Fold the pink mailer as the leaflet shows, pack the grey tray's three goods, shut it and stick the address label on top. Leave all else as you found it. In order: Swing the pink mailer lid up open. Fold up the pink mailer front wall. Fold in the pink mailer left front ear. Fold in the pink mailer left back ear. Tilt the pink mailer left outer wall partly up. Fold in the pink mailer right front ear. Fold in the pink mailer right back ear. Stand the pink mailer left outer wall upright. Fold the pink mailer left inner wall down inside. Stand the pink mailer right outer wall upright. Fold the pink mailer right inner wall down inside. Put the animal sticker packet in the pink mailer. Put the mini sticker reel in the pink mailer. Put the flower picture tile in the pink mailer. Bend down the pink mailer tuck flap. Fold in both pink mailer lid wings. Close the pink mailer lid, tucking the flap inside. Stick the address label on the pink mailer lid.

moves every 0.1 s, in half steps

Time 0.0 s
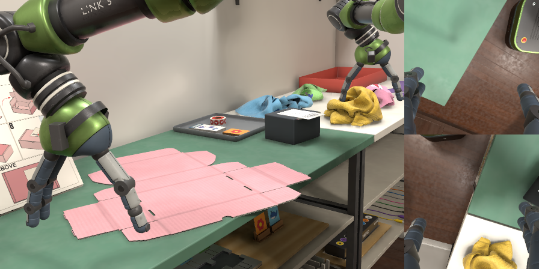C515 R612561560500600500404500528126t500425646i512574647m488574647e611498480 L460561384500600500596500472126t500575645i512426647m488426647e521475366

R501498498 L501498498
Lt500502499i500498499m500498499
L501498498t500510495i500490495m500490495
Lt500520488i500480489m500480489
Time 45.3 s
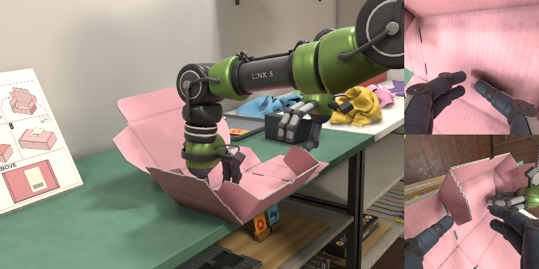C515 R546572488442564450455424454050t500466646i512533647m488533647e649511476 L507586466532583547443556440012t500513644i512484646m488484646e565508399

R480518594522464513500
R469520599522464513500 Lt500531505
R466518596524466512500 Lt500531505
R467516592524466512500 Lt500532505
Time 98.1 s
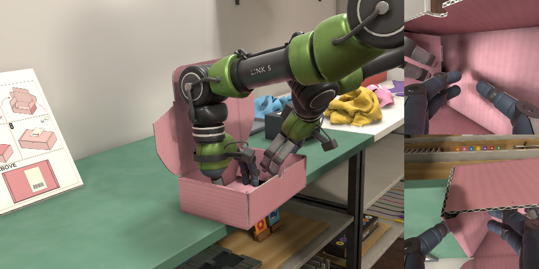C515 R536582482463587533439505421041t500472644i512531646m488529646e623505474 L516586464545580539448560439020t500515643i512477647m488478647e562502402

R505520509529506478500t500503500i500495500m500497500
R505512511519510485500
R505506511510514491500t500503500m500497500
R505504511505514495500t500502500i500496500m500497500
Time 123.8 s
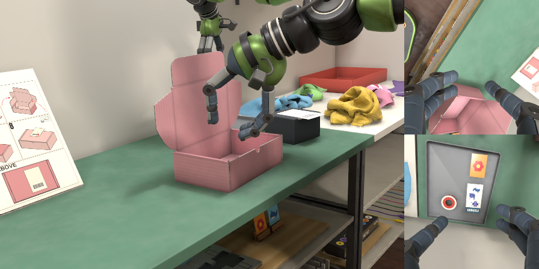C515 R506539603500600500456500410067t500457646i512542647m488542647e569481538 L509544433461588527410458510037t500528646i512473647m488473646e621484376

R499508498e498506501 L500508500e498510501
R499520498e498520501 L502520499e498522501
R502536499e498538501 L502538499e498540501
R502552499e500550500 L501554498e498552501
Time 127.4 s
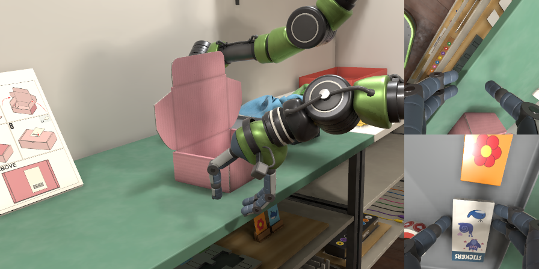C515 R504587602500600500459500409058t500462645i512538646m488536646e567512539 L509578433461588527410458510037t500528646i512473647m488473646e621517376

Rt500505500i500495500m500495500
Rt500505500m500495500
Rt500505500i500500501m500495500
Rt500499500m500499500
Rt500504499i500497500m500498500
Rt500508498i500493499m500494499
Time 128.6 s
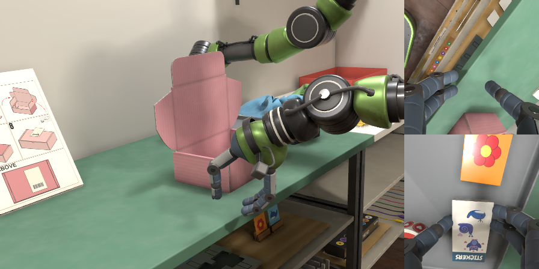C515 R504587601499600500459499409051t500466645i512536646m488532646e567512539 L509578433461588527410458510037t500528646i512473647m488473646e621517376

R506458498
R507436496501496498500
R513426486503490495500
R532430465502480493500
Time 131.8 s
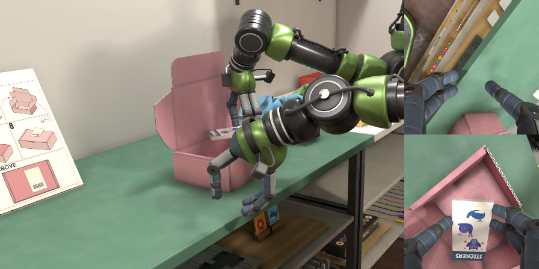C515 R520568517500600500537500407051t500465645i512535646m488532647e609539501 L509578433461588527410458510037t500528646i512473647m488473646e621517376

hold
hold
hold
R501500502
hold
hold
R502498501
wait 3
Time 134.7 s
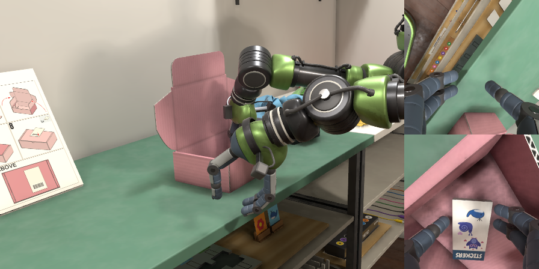C515 R520585517500600500537500407062t500460645i512539646m488538646e613539501 L509578433461588527410458510037t500528646i512473647m488473646e621517376

R500394500m500502500
R503384503
R517404518499502498500
R537436538501506498500
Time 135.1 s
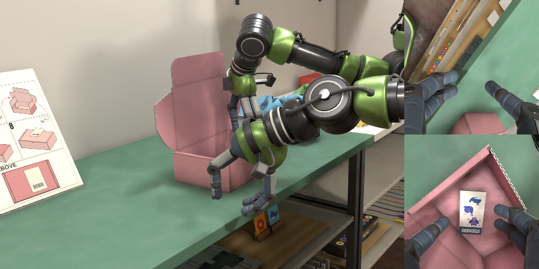C515 R521569518500600500537500407062t500460645i512539646m488539646e610539501 L509578433461588527410458510037t500528646i512473647m488473646e621517376

R561468564501508496500
R576484589501510498500
R578490607499510498500
R571494618499512498500
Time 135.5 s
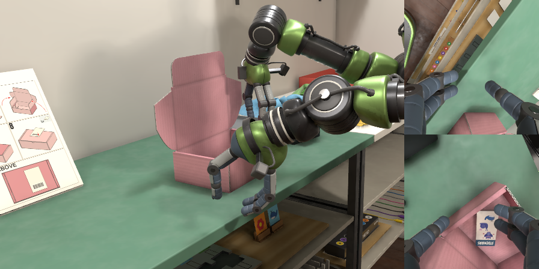C515 R532565532501600500531499405062t500460645i512539646m488539646e616540502 L509578433461588527410458510037t500528646i512473647m488473646e621517376

R548496626501512498500
R523500633501514498500
R499502637502514499500
R483504637502514499500
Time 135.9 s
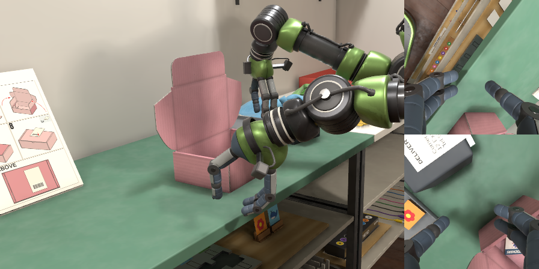C515 R536566553502600499524499403062t500460645i512539646m488539646e615540504 L509578433461588527410458510037t500528646i512473647m488473646e621517376

R468506635502514499500
R454508630502514499500
R443510627502514499500
R436510625502514501500
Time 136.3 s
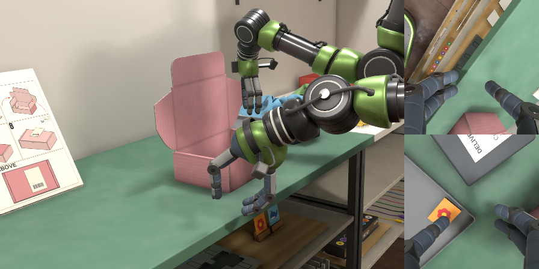C515 R529567575502600499517499401062t500460645i512539646m488539646e602537513 L509578433461588527410458510037t500528646i512473647m488473646e621517376

R431512622502512501500
R431512622502512501500
R433512621502512501500
R436510623502514501500t500496500i500504500m500504500
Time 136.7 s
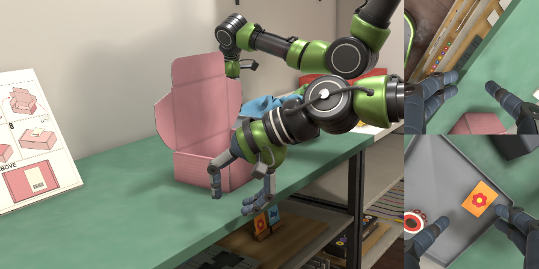C515 R518570595502600499510499400063t500460645i512539646m488540646e588530526 L509578433461588527410458510037t500528646i512473647m488473646e621517376

R444510625503514503500t500495500i500505500m500505500
R454510628503516503500
R467510631501516504500
R476508628501514504500
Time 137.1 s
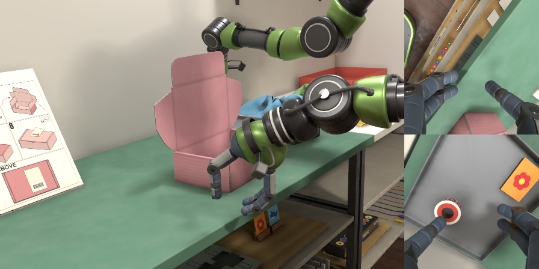C515 R510572616501600499501499400072t500455645i512544646m488544646e576518540 L509578433461588527410458510037t500528646i512473647m488473646e621517376

R487504592501510504500
R495500551
hold
hold
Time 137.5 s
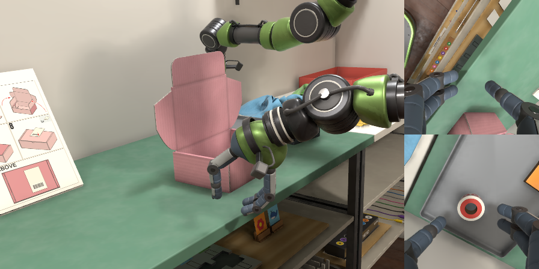C515 R509572625500600499498499400072t500455645i512544646m488544646e572510549 L509578434461588527410458510037t500528646i512473647m488473646e621517376

hold
hold
hold
hold
R499498496
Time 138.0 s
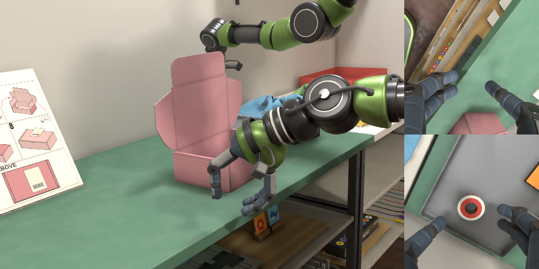C515 R509572625500600500498500400072t500455645i512544646m488544646e572510548 L509578433461588527410458510037t500528646i512473647m488473646e621517376

hold
hold
hold
hold
R502526499
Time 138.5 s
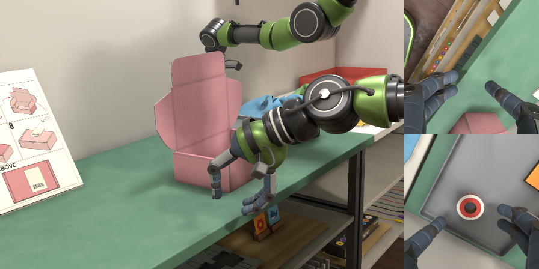C515 R509572625500600500498500400072t500455645i512544646m488544646e572510548 L509578433461588527410458510037t500528646i512473647m488473646e621517376

R502554501
R502570499
R500566500
R499552498
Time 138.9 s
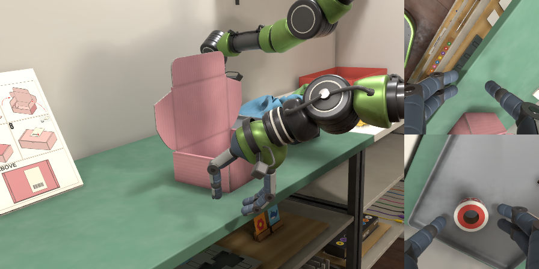C515 R509583625500600500498500400072t500455645i512544646m488544646e570507550 L509578433461588527410458510037t500528646i512473647m488473646e621517376

R501540498
R501524498
hold
hold
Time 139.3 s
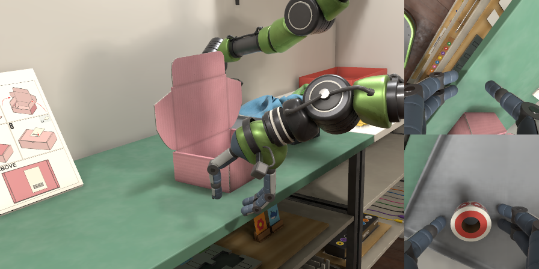C515 R509587625500600500498500400072t500455645i512544646m488544646e569505551 L509578433461588527410458510037t500528646i512473647m488473646e621517376

Rt500505500i500496500m500496500
Ri500495500m500495500
Rt500505500i500495500m500495500
Rt500505500i500495500m500495500
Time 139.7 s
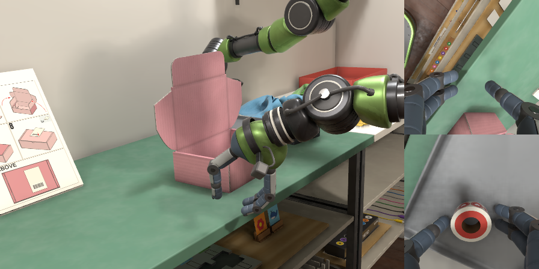C515 R509587625500600500498500400062t500460645i512539646m488540646e569505551 L509578433461588527410458510037t500528646i512473647m488473646e621517376

Rt500505500i500495500m500495500
Rt500505500i500495500m500495500
Rt500505500i500495500m500495500
Rt500505500i500495500m500495500
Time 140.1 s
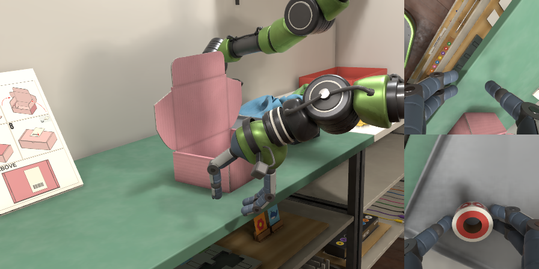C515 R509587625500600500498500400051t500466645i512534646m488534647e569505551 L509578433461588527410458510037t500528646i512473647m488473646e621517376

Rt500505500i500495500m500495500
Rt500499500i500495500m500501500
Rt500499500i500499500m500501500
Rt500505499i500498499m500496499
Rt500510498i500496499m500493499
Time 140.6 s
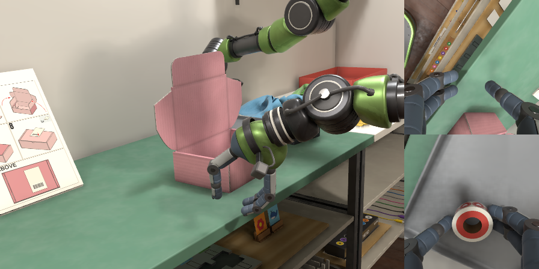C515 R509587625500600500498500400048t500467645i512531646m488533646e569505551 L509578433461588527410458510037t500528646i512473647m488473646e621517376

Rt500513498i500493499m500491499
Rt500511498i500492499m500491499
Ri500491499m500490499
hold
Rm500490498
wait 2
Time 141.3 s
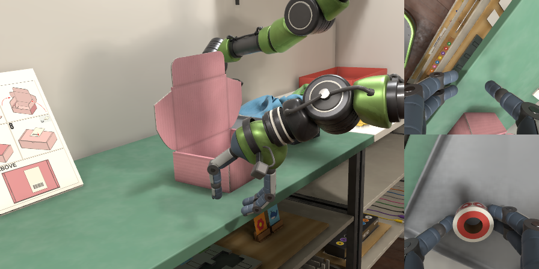C515 R509587625500600500498500400046t500469645i512531647m488533647e569505551 L509578433461588527410458510037t500528646i512473647m488473646e621517376

R501472498
R501448498
R502438493500498500500
R504448484500494500500
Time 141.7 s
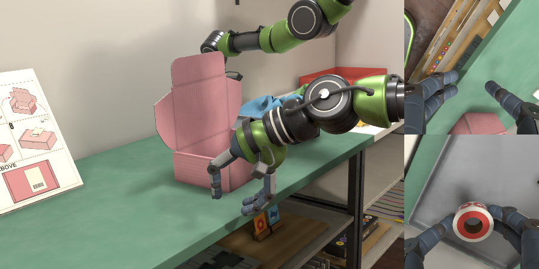C515 R509580625500600500498500400046t500469645i512531647m488533647e571508549 L509578433461588527410458510037t500528646i512473647m488473646e621517376

R509464458500490500500
R514476430500486500500
R520486406498484501500
R523488394498484501500
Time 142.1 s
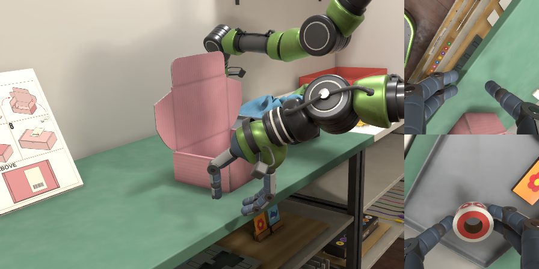C515 R511577614500600500506500400046t500469645i512531647m488533647e576517542 L509578433461588527410458510037t500528646i512473647m488473646e621517376

R529488393498484501500
R534486394498484501500
R541482398498484501500
R545480399498484501500
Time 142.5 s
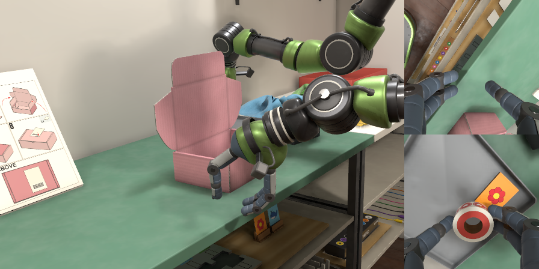C515 R516574597499600499514499401046t500469645i512531647m488533647e586528529 L509578433461588527410458510037t500528646i512473647m488473646e621517376

R550478402498486501500
R552478401498486501500
R550478402498486501500
R548478400500486500500
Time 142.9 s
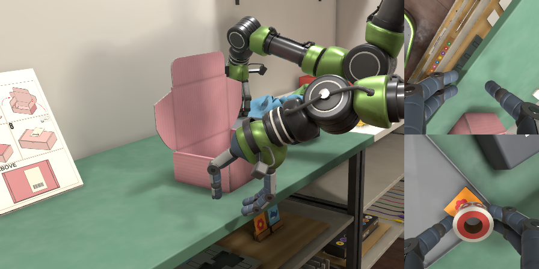C515 R524571581499600499522499403046t500469645i512531647m488533647e597535519 L509578433461588527410458510037t500528646i512473647m488473646e621517376

R548478400499486498500
R545478399499486498500
R545478399498486499500
R541480398498486501500
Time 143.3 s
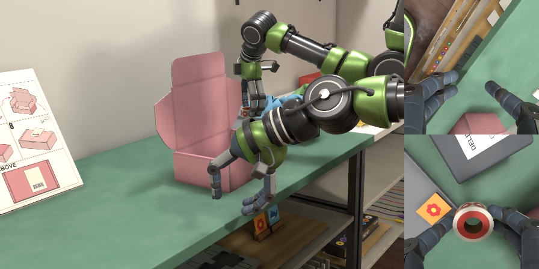C515 R531568565499600499530499405046t500469645i512531647m488533647e607538510 L509578433461588527410458510037t500528646i512473647m488473646e621517376

R535482398498486501500
R526484396500486500500
R513484395500486500500
R503486394500486500500
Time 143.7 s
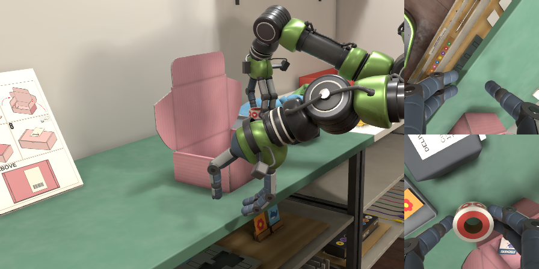C515 R535565548499600499537500407046t500469645i512531647m488533647e616540504 L509578433461588527410458510037t500528646i512473647m488473646e621517376

R494488394500486500500
R492490392499486498500
R488492392498486499500
R483494391498486499500
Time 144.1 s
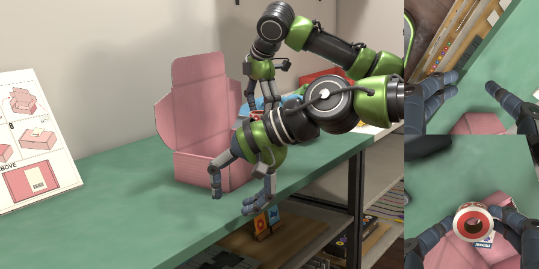C515 R533563531500600499544500410046t500469645i512531647m488533647e620540502 L509578433461588527410458510037t500528646i512473647m488473646e621517376

R476496395498486501500
R471498398500486500500
R460500405500488500500
R451504410500488500500
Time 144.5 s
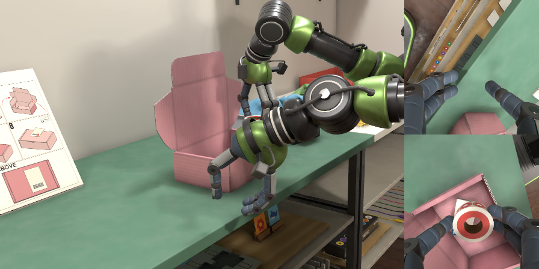C515 R528563515500600500551500414046t500469645i512531647m488533647e618540501 L509578433461588527410458510037t500528646i512473647m488473646e621517376

R438506417500490500500
R429510422500490500500
R419510429500490500500
R413512432500490500500
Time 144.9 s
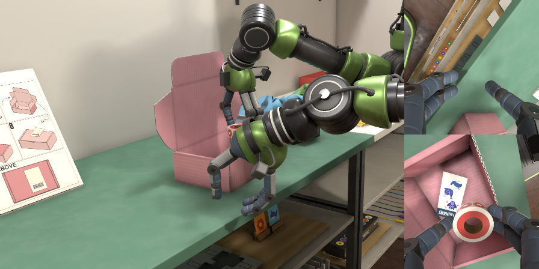C515 R516565502500600500556500417046t500469645i512531647m488533647e608539499 L509578433461588527410458510037t500528646i512473647m488473646e621517376

R409514439500490500500
R413514447500490500500
R436510463
hold
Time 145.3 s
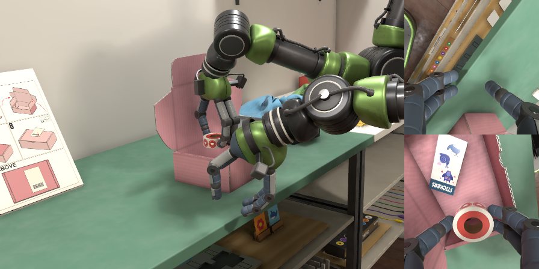C515 R503567494501600501560500420046t500469645i512531647m488533647e595536496 L509578433461588527410458510037t500528646i512473647m488473646e621517376

hold
R499498498
hold
hold
hold
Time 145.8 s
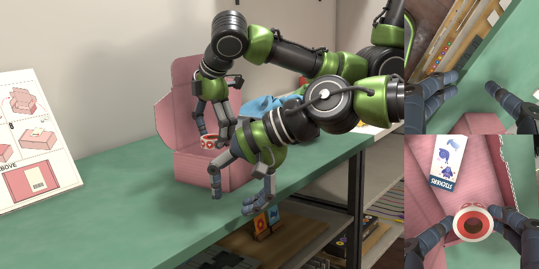C515 R502567494501600500560500420046t500469645i512531647m488533647e594535496 L509578433461588527410458510037t500528646i512473647m488473646e621517376

hold
R502500501
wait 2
R501536502
R501572502
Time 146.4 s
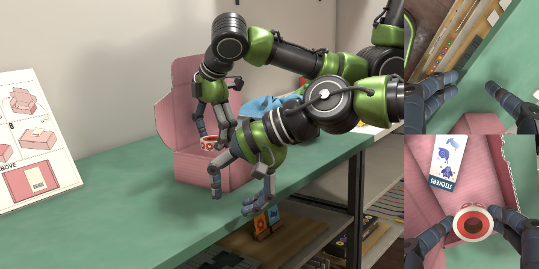C515 R502570494501600500560500420046t500469645i512531647m488533647e594536496 L509578433461588527410458510037t500528646i512473647m488473646e621517376

R502594501
R502588501
R502572501
R502556501t500507499i500493499m500492499
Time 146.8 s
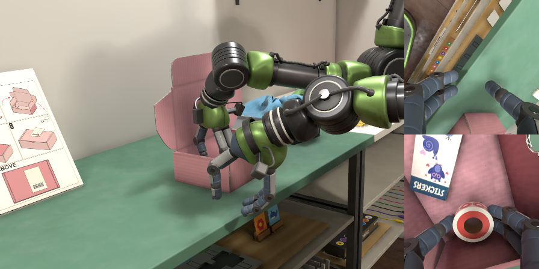C515 R502584494501600500560500420046t500469645i512531647m488533647e597536496 L509578433461588527410458510037t500528646i512473647m488473646e621517376

R502534499t500502500i500498500m500497500
R502518499t500499500i500501500m500501500
Rt500498500i500502500m500502500
Rt500497500i500504500m500504500
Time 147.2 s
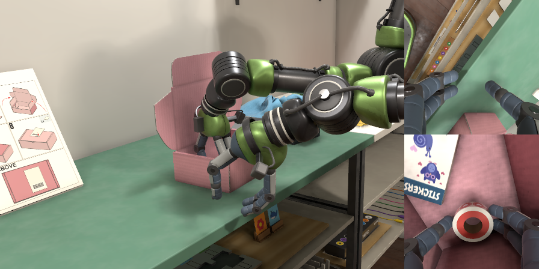C515 R502587494501600500560500420050t500466645i512532647m488535647e597536496 L509578433461588527410458510037t500528646i512473647m488473646e621517376

Rt500496500i500504500m500504500
Ri500504500
Rm500501500
hold
Rt500499500m500499500
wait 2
R502464499
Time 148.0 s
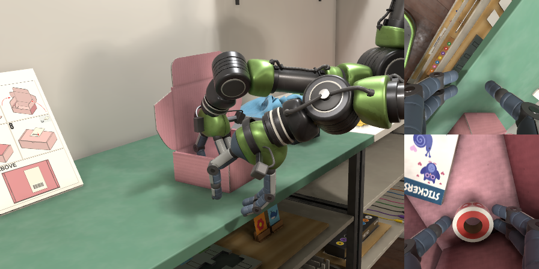C515 R502587494501600500560500420058t500462645i512537647m488537647e597536496 L509578433461588527410458510037t500528646i512473647m488473646e621517376

R502428499
R500394500
R505386503500502500500
R521404517502510501500
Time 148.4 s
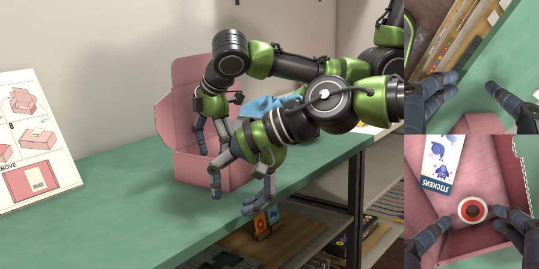C515 R502574494500600500560500420058t500462645i512537647m488537647e596536496 L509578433461588527410458510037t500528646i512473647m488473646e621517376

R543432536506518500500
R570460560508524500500
R588476580508526500500
R596486594508528500500
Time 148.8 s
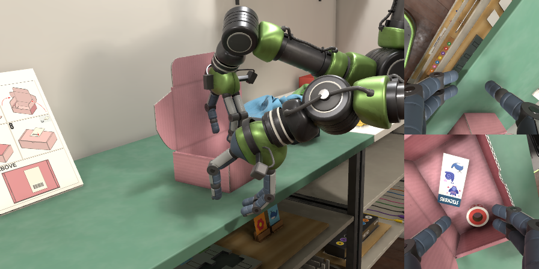C515 R511565502500600504551503414058t500462645i512537647m488537647e601537498 L509578433462588527410458510037t500528646i512473647m488473646e621517376

R594490605509528502500
R588494611509532502500
R581494617507536502500
R571496620507540502500
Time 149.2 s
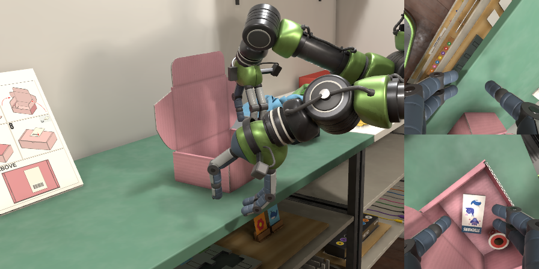C515 R525564520499600508535507407058t500462645i512537647m488537647e613539501 L509578433461588527410458510037t500528646i512473647m488473646e621517376

R563498626507542502500
R552502631505544505500
R540508634503546505500
R528512637502550506500
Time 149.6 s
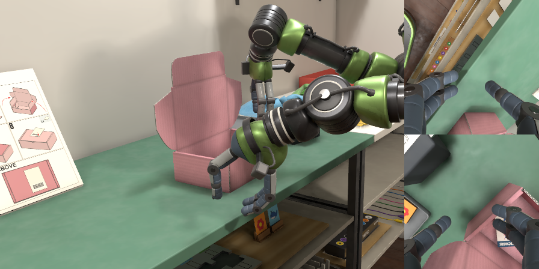C515 R534564540499600510511510401058t500462645i512537647m488537647e616540502 L509578433461588527410458510037t500528646i512473647m488473646e621517376

R516516638499552504500
R502518638497554505500
R485520637497558505500t500498500i500502500m500502500
R467522631495560503500
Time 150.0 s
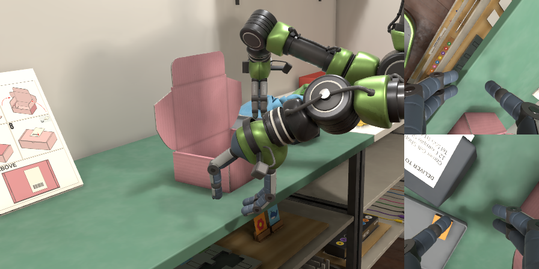C515 R536567562499600508482508402058t500462645i512537647m488537647e608539507 L509578433461588527410458510037t500528646i512473647m488473646e621517376

R449524626492564502500i500502500
R432526616488566501500
R422524604488564501500
R439514572490546503500
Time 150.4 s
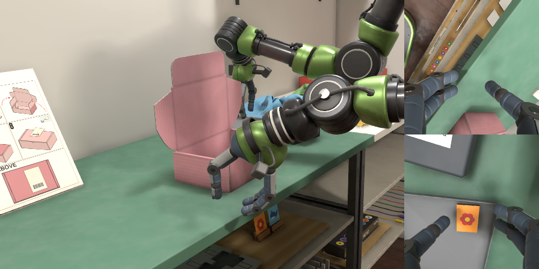C515 R526571582500600502448502415061t500460645i512538647m488539647e589531521 L509578433461588527410458510037t500528646i512473647m488473646e621517376

hold
R489500511
hold
hold
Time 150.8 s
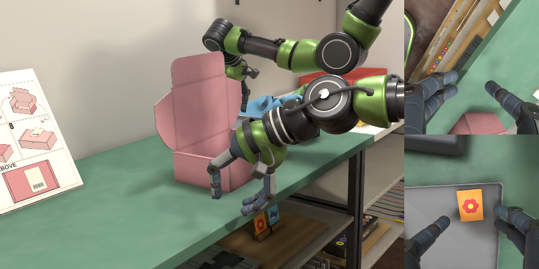C515 R521572587500600500439500421061t500460645i512538647m488539647e583527526 L509578433461588527410458510037t500528646i512473647m488473646e621517376

hold
R501530502500498500500
R501560502500496500500
R502574501
